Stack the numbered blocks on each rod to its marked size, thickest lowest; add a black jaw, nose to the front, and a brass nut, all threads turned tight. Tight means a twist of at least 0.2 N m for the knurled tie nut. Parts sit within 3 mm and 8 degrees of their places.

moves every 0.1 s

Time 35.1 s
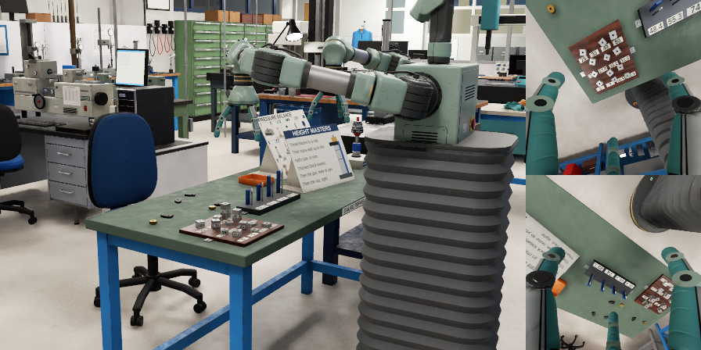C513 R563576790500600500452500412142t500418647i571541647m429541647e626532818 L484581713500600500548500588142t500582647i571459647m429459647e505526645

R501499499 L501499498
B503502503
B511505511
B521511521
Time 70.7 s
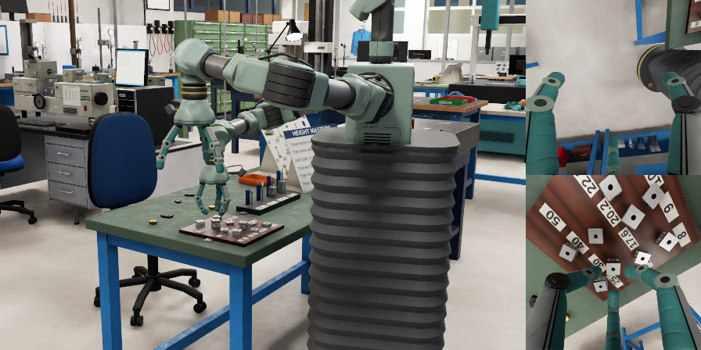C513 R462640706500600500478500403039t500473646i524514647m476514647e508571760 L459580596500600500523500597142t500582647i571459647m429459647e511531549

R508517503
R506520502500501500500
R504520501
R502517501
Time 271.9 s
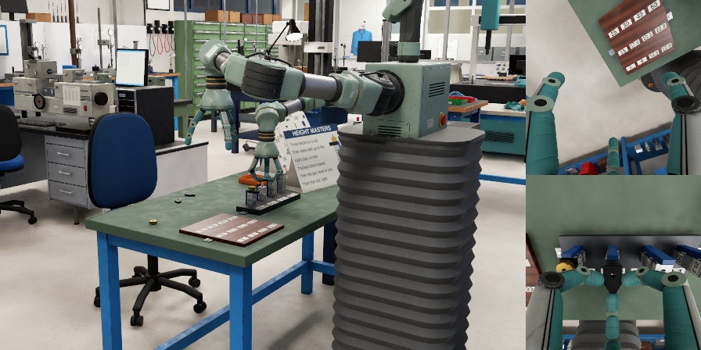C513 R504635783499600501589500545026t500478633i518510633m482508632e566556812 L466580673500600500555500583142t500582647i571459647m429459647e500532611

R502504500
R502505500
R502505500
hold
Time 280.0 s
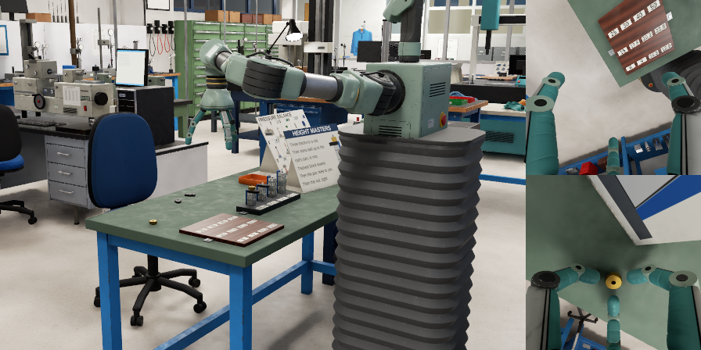C513 R617656893500600500538500592041t500471633i525514632m476514633e649559842 L467580673500600500555500583142t500582647i571459647m429459647e499532611

R500510499
R500505498
hold
Rt500505500i497498500m503498500
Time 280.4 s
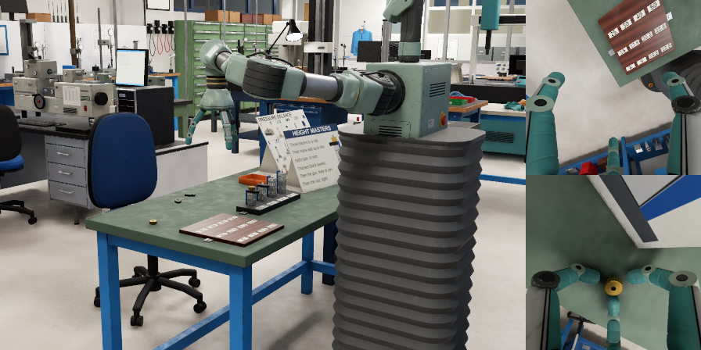C513 R617659893500600500538500592041t500471633i525514632m476514633e647561842 L467580673500600500555500583142t500582647i571459647m429459647e499532611

Rt500506500i496498500m504497500
Rm504497500
Rt500503500i496498500m504497500
Rt500503500i496498500m504498500
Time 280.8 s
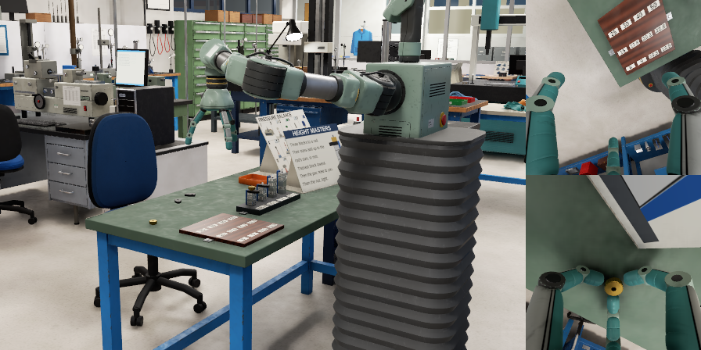C513 R617659892500600500538500592029t500477633i520512632m481511633e647561842 L467580673500600500555500583142t500582647i571459647m429459647e499532611

Ri496498500m504498500
Rt500503500i496498500m504498500
Rt500503500i496498500m504498500
Rt500504500i496498500m505497500
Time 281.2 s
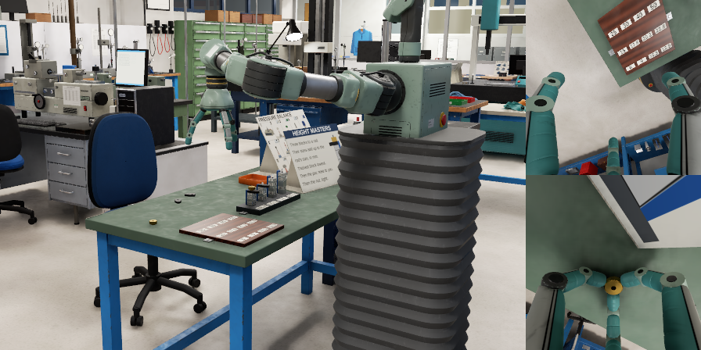C513 R617659892500600500538500592021t500481633i516510633m484509633e647561842 L467580673500600500555500583142t500582647i571459647m429459647e499532611

Rt500504500i501500500m500500499
Rt500500499i498499499m503499498
Rt500502498i495497497m506497496
Ri494497496
Rt500503498i494497497
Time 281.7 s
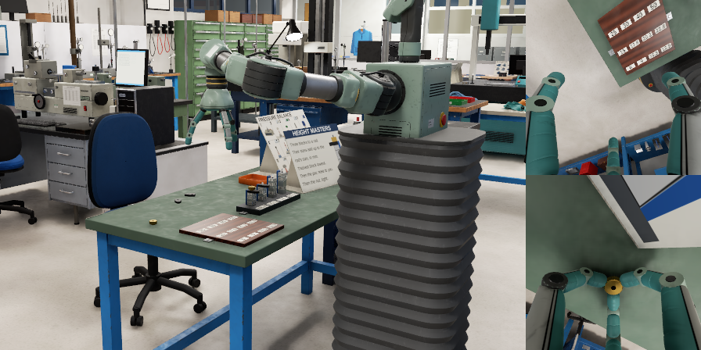C513 R617659892500600500538500592020t500481633i516509633m485509633e647561842 L467580673500600500555500583142t500582647i571459647m429459647e499532611

hold
hold
R501490499
R501481499
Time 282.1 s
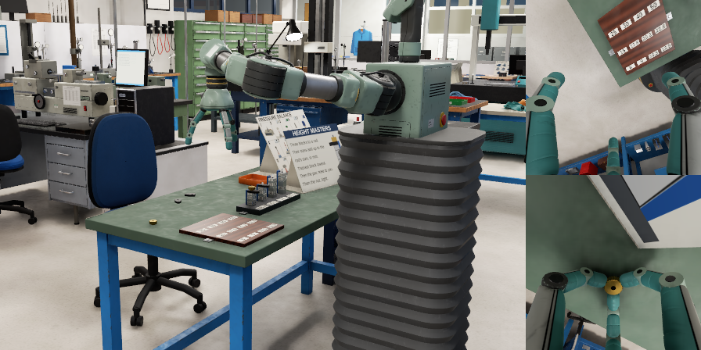C513 R617658892500600500538500592020t500482632i516509632m485508633e647560842 L467580673500600500555500583142t500582647i571459647m429459647e499532611

R501468499
R500458499
R500450499
R500447498
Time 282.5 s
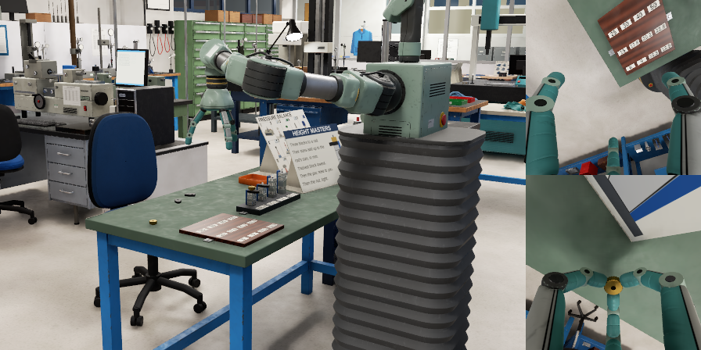C513 R617647893500600500538500592020t500482632i516509632m485508633e653554842 L467580673500600500555500583142t500582647i571459647m429459647e499532611

R501445498
R499447497
R495453494500498500500
R489462488500495500500
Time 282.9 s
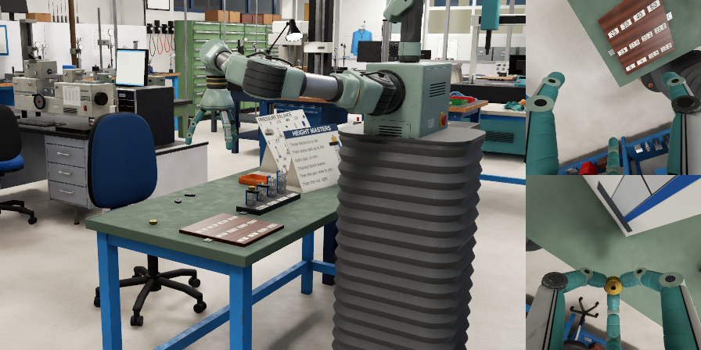C513 R617631892500600500538500593020t500482632i516509632m485508633e659547840 L467580673500600500555500583142t500582647i571459647m429459647e499532611

R478474478500491500500
R469484470500487500500
R459491461499483500500
R453495455499480500500e483494504
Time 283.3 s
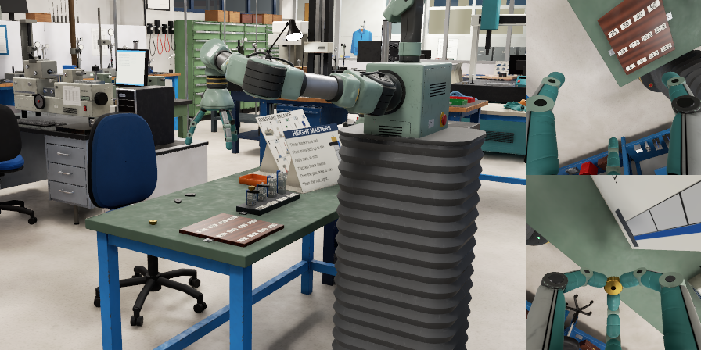C513 R608624884500600500526500597020t500482632i516509632m485508633e660545840 L467580673500600500555500583142t500582647i571459647m429459647e499532612

R449497451500479500500e477493505
R448498450500478500500
R448499449500478500500
R448498449499478500500
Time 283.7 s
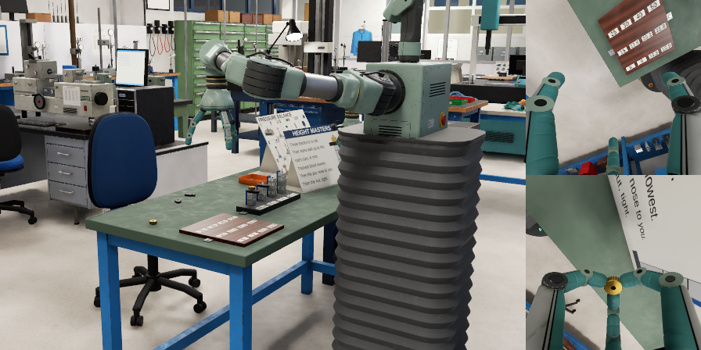C513 R591624869500600500502500600020t500482632i516509632m485508633e653543842 L467580673500600500555500583142t500582647i571459647m429459647e499532611

R448498449499478500500
R447498449500478500500
R448499449500478500500
R447498449500478501500
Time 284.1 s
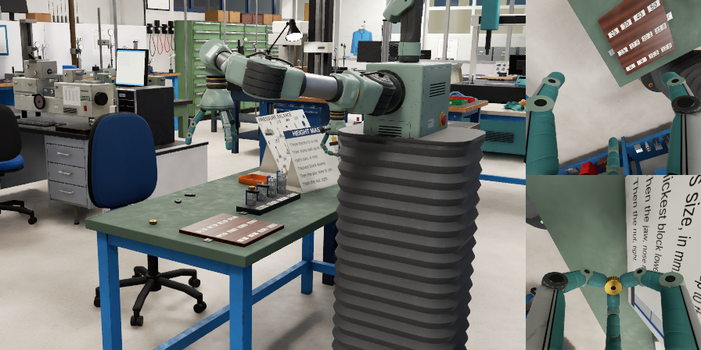C513 R574624853501600500478500598020t500482632i516509632m485508633e640542844 L467580673500600500555500583142t500582647i571459647m429459647e499532611

R447498449499477501500
R448498450499477501500
R448499449500478500500
R448499450500478500500
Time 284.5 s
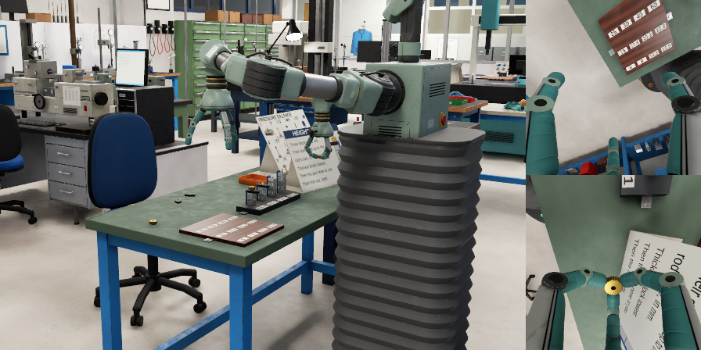C513 R559624839500600500457500590020t500482632i516509632m485508633e623541843 L467580673500600500555500583142t500582647i571459647m429459647e499532611

R447498450500478500500
R448498450500478501500
R448498449500478501500
R448499450500478501500
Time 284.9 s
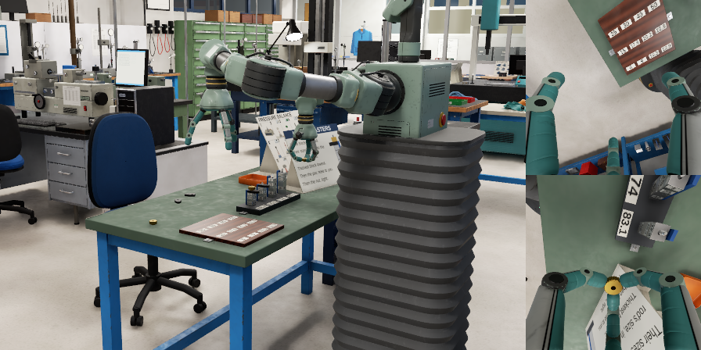C513 R542624823501600500437500577020t500482632i516509632m485508633e604541838 L466580673500600500555500583142t500582647i571459647m429459647e499532611

R448499450499478500500
R448499450499478500500
R448498450500478500500
R449498451500478501500
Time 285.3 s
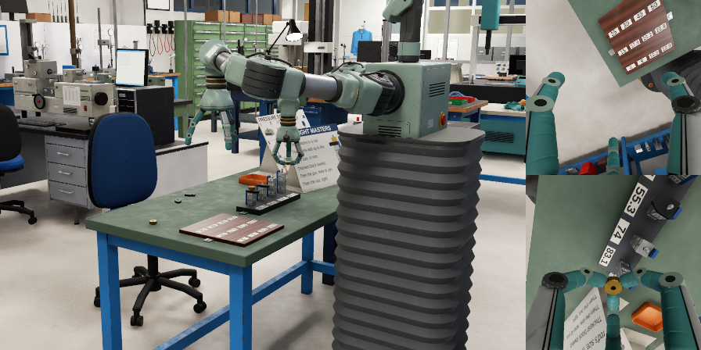C513 R522624806501600500418501557020t500482632i516509632m485508633e585541829 L466580673500600500555500583142t500582647i571459647m429459647e500532611

R451498452500479501500
R455499456500480501500
R461503462500483501500
R468508469500486501500
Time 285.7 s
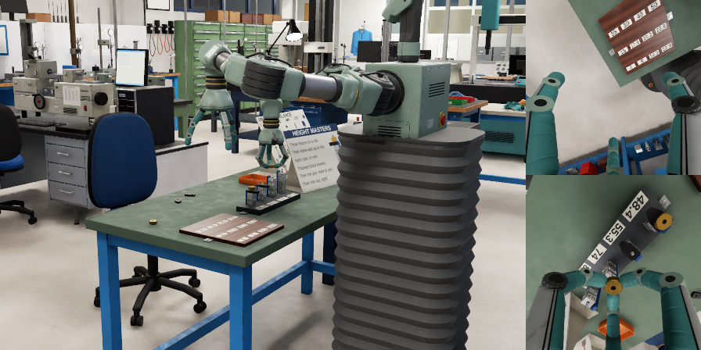C513 R507624791501600500407501537020t500482632i516509632m485508633e569542816 L466580673500600500555500583142t500582647i571459647m429459647e500532611

R478516478500490501500
R487522486500493501500
R494523493
R498520497
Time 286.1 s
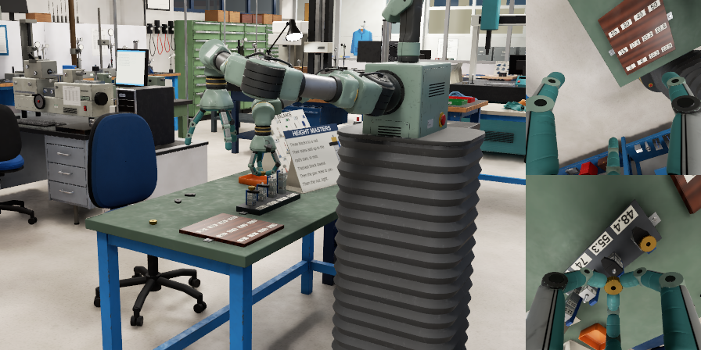C513 R500631785500600500404500528020t500482632i516509632m485508633e563547809 L466580673500600500555500583142t500582647i571459647m429459647e499532611

R501512499
hold
hold
hold
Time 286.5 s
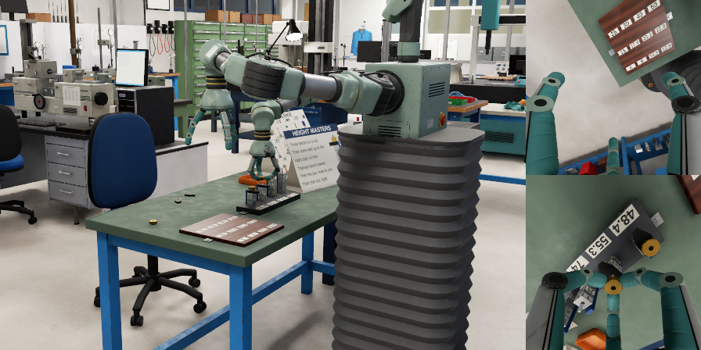C513 R500634785500600500404500528020t500482632i516509632m485508633e562550809 L466580673500600500555500583142t500582647i571459647m429459647e500532611

Ri494498497m504497498
hold
hold
hold
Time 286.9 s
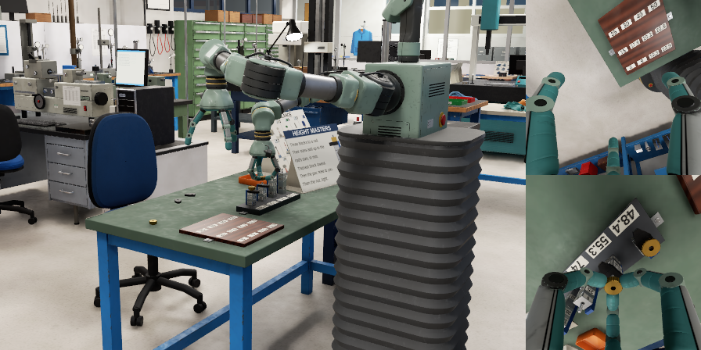C513 R500634785500600500404500528020t500482632i515510632m484508633e562550809 L466580673500600500555500583142t500582647i571459647m429459647e500532611

R502499501
R503499501
hold
hold
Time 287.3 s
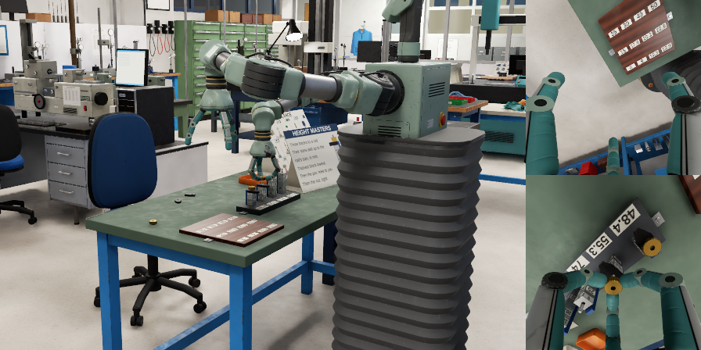C513 R500634785500600500404500528020t500482632i515510632m484508633e563550809 L466580673500600500555500583142t500582647i571459647m429459647e500532611

hold
R502501501i495497497m506498497
R501503501
R502505501
R502505500
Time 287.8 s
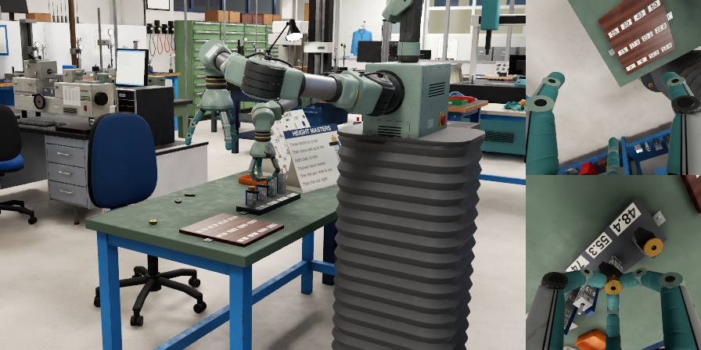C513 R500635786500600500404500528020t500482632i515509632m485508633e563551809 L466580673500600500555500583142t500582647i571459647m429459647e500532611

R502505500
R501504500
R501503500
R502501500
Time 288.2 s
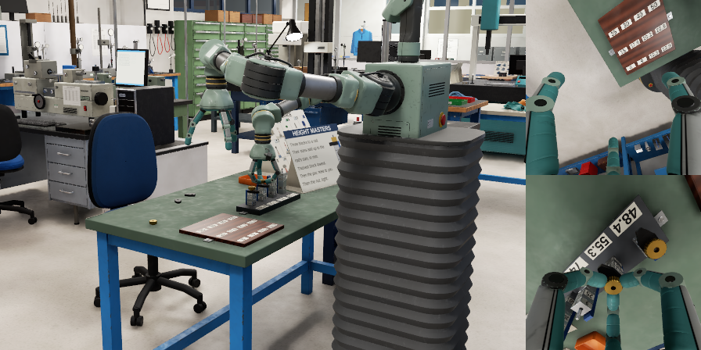C513 R500637785500600500404500528020t500482632i516509632m485508633e562552808 L466580673500600500555500583142t500582647i571459647m429459647e500532611

hold
hold
R502499500500524500500i494496496m506497497
R502498500500548500500t500504498i493496495m507497496
R502498500500568500500
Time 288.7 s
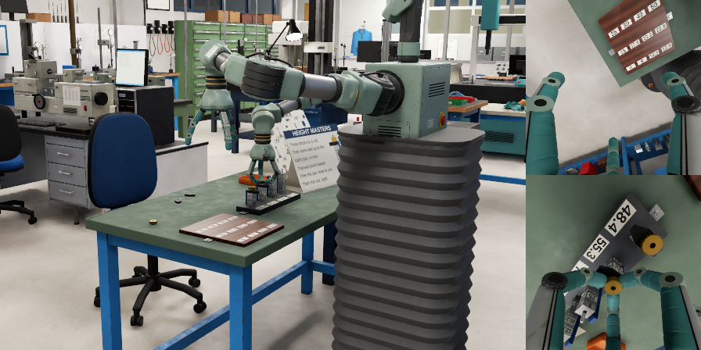C513 R500637785500600500408500539020t500481632i516509632m485509633e563552808 L466580673500600500555500583142t500582647i571459647m429459647e499532611

R502498500500575500500
R502498500500578500500
R502498500500579501500m507496496
R502498500500579501500
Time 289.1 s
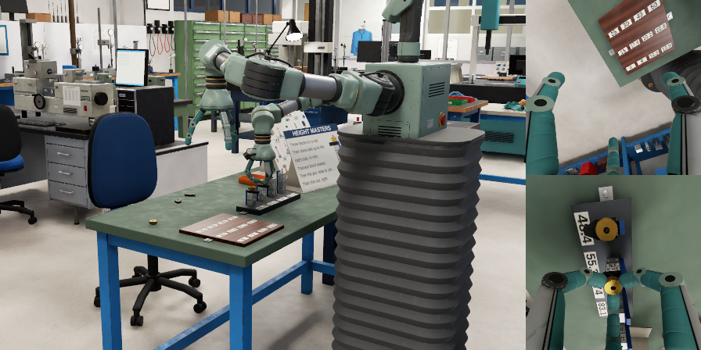C513 R500637785501600500465500594020t500482632i516508632m485509633e563554809 L466580673500600500555500583142t500582647i571459647m429459647e499532611

R501498500500579501500
R501498500500579500500
R501499500500579500500
R501498500500579500500
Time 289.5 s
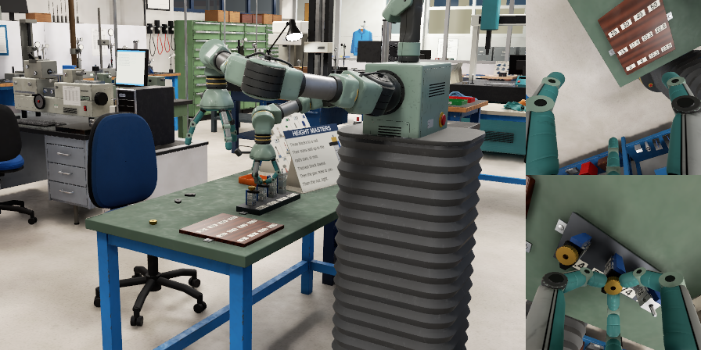C513 R501637785500600500558500581019t500482632i516508632m485509633e564557809 L467580673500600500555500583142t500582647i571459647m429459647e500532611

R501499500500579501500e502515499
R501498501500579501500
R501498501500579501500
R501499501500579500500
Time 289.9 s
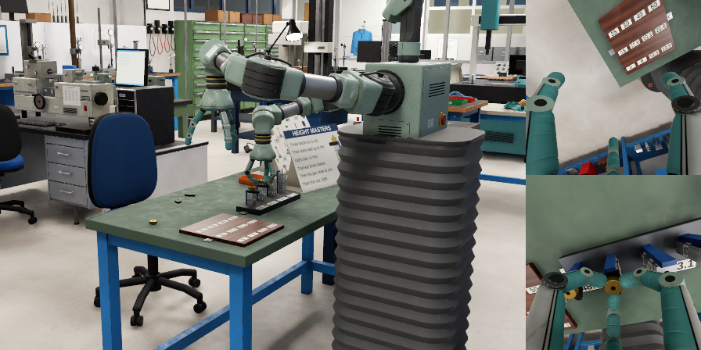C513 R500637785500600500598500519019t500482632i516509632m485509633e565561810 L467580673500600500555500583142t500582647i571459647m429459647e500532611

R501499501500579500500
R501499501500579500500
R502499501500579500500e500518495
R502498501500579500500i493497497m506495496
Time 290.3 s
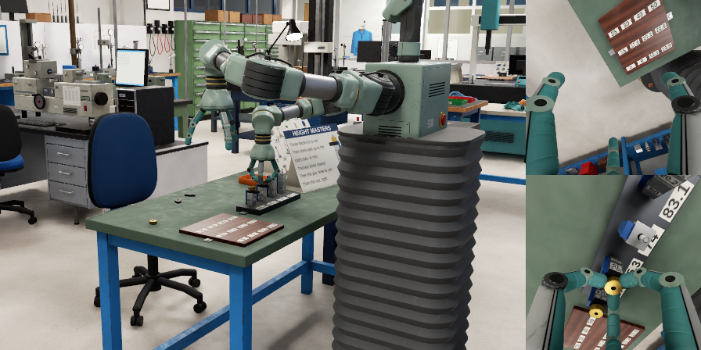C513 R500637785500600500571500429019t500482632i516509632m485509633e566566809 L466580673500600500555500583142t500582647i571459647m429459647e499532611

R502499501500579500500
R502499501500579500500
R502499501500579500500t500503499m506496496
R502499501500579500500
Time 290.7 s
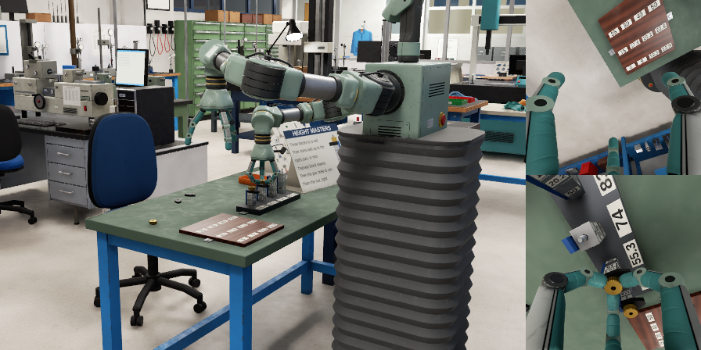C513 R500637785500600500492500400020t500482632i516509632m485508633e567571809 L466580673500600500555500583142t500582647i571459647m429459647e499532611

R502499501500579500500i494497496
R502499500500579500500
R502499500500575500500t500502499i495498497m504497497
R502499500500555500500t500501499i498499499m501499499
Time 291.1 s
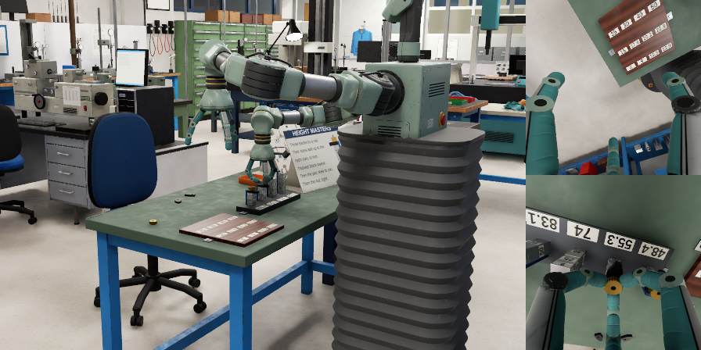C513 R500637785500600500425500434020t500482633i516509632m485509633e568576807 L466580673500600500555500583142t500582647i571459647m429459647e499532611

R502499500500533500500t500499500i501500500m499500500
Rt500498500i502501500m498501500
Rt500496500i503502500m497502500
Rt500496500i503502500m497502500
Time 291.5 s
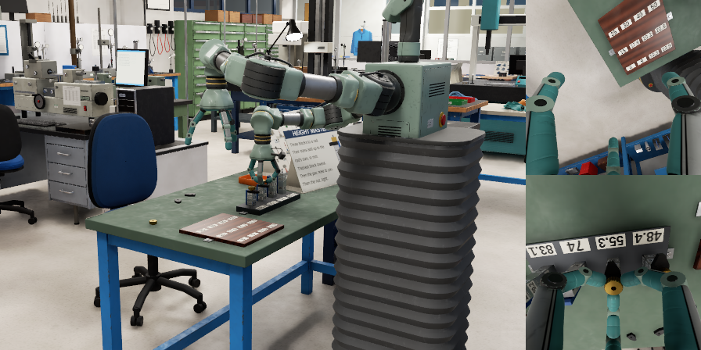C513 R500637785500600500406501467024t500479633i518510633m483510633e568578806 L466580673500600500555500583142t500582647i571459647m429459647e499532611

hold
Rt500499500i501501500m498501500
hold
R502498500500487500500e497491501
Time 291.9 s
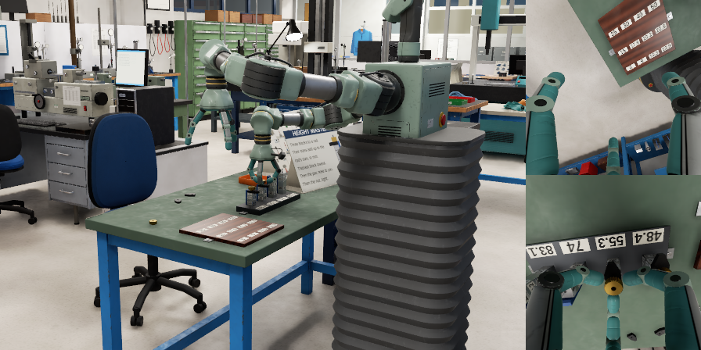C513 R500637785500600500406500467030t500477633i520511633m480512633e568578806 L466580673500600500555500583142t500582647i571459647m429459647e499532611

R502497500500464500500
R502496501500443500500
R502497501499431500500
R501498501499426500500
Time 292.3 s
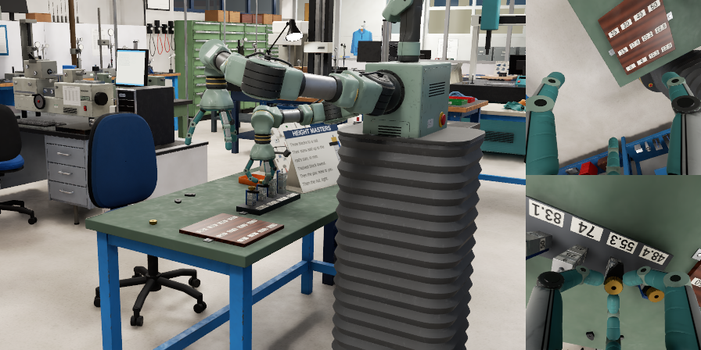C513 R501637785500600500440501420030t500477633i520512633m480512633e567573808 L466580673500600500555500583142t500582647i571459647m429459647e499532611

R501498500499425500500
R502499500500424500500
R502498500500424500500
R502499500500423500500
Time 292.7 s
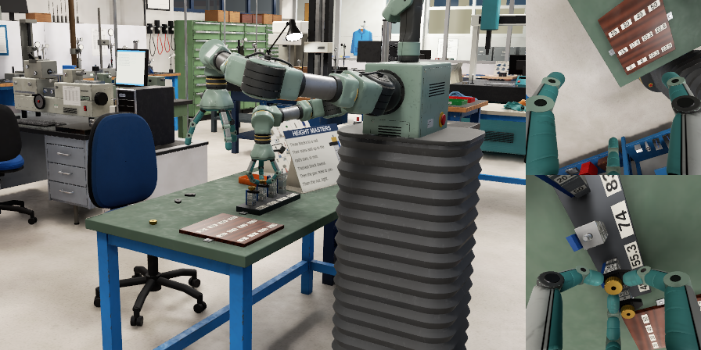C513 R500637785500600500520500402030t500477633i520512633m480512633e566567809 L466580673500600500555500583142t500582647i571459647m429459647e500532611

R502498500500423500500
R502498500500423500500
R502498500500424500500
R501498500499424500500
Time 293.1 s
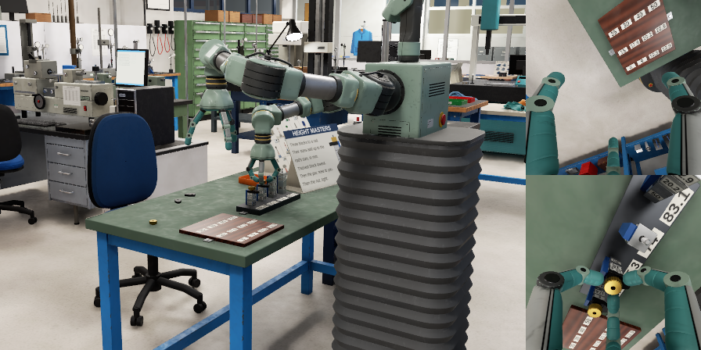C513 R500637785500600501586500450030t500477633i520512633m480512633e565562810 L466580673500600500555500583142t500582647i571459647m429459647e500532611

R501499500499424500500
R501499500499423500500
R502499500500423500500
R502498500500423501500
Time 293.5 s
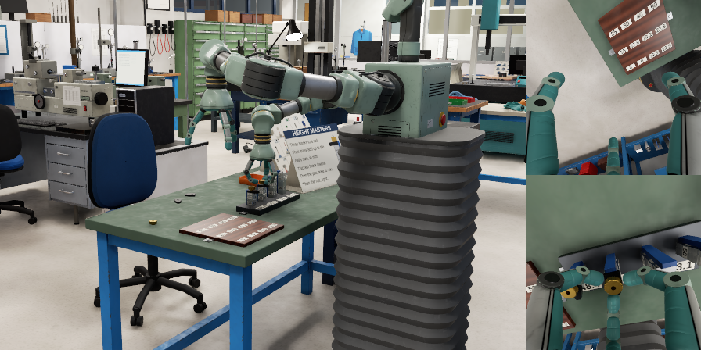C513 R500637785500600500595500531030t500477633i520512633m480512633e564558809 L466580673500600500555500583142t500582647i571459647m429459647e500532611

R502498501500423501500
R502499500500424500500
R502499501500424500500
R502499500500424500500
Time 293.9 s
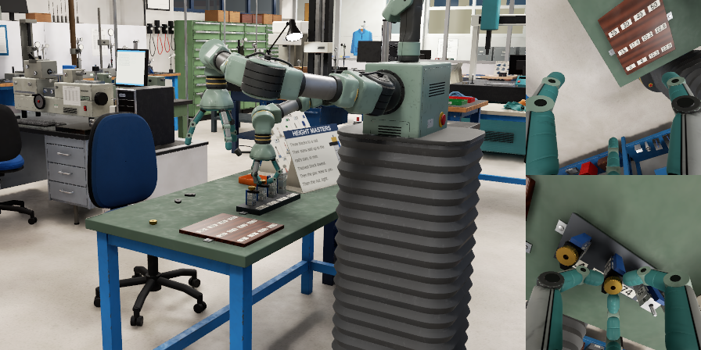C513 R500637785500600500549500587030t500477633i520512633m480512633e563555809 L466580673500600500555500583142t500582647i571459647m429459647e500532611

R502498500500423500500e496495496
R501498500500423500500
R502498500500423500500
R502499500500423500500
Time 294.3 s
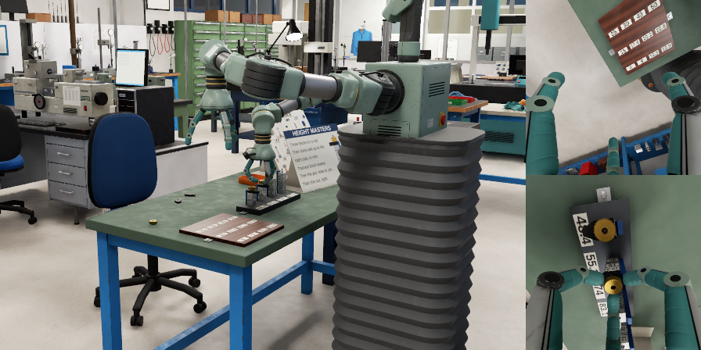C513 R500637785500600500467500595030t500477633i520512633m480512633e563552808 L466580673500600500555500583142t500582647i571459647m429459647e500532611

R502499500500423500500
R501499500500436500500t500506500i496497500m505497500
R501498500
R502498500500495500500i496497500
